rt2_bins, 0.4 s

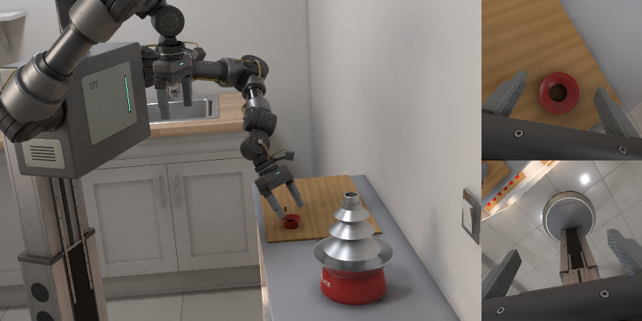R 317 4 431, 0 0 -100, 0 -100 0, 110. L 500 280 64, 54 -17 -83, -30 -95 0, 86. Base. Camera 1036 -1312 791, -37 87 -32, 93 37 -7

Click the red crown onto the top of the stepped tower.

0 128 128 128 128 128 128 0 128 128 106 128 128 128 56 128 128 128
